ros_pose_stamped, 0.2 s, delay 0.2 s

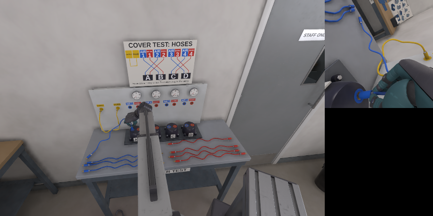R 543 -538 974, 20 -33 -92, 86 51 0, 7, tips 20 45 120, 21 58 122, 4 74 123, -12 75 119, -28 76 108. Base. Head -64 35. Camera -10 91 1696, 35 -74 -58, -90 -43 0
pose: {position: {x: 0.5425, y: -0.5380, z: 0.9740}, orientation: {x: 0.487, y: 0.851, z: -0.097, w: 0.171}}
gripper: {position: 0.0068}
thumb: {thumb_x: 0.0203, thumb_y: 0.0445, thumb_z: 0.1196}
index: {index_x: 0.0211, index_y: 0.0585, index_z: 0.1218}
middle: {middle_x: 0.0043, middle_y: 0.0741, middle_z: 0.1233}
ring: {ring_x: -0.0121, ring_y: 0.0747, ring_z: 0.1192}
little: {little_x: -0.0280, little_y: 0.0755, little_z: 0.1075}
base: {forward: 0.0000, left: 0.0000, turn_left: 0.000}
head: {pan: -1.123, tilt: 0.615}

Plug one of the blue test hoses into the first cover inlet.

pose: {position: {x: 0.5415, y: -0.5386, z: 0.9614}, orientation: {x: 0.486, y: 0.852, z: -0.099, w: 0.167}}
gripper: {position: 0.0000}
thumb: {thumb_x: 0.0281, thumb_y: 0.0468, thumb_z: 0.1202}
index: {index_x: 0.0206, index_y: 0.0470, index_z: 0.1176}
middle: {middle_x: 0.0044, middle_y: 0.0736, middle_z: 0.1225}
ring: {ring_x: -0.0126, ring_y: 0.0734, ring_z: 0.1192}
little: {little_x: -0.0276, little_y: 0.0761, little_z: 0.1076}
base: {forward: 0.0000, left: -0.0001, turn_left: 0.000}
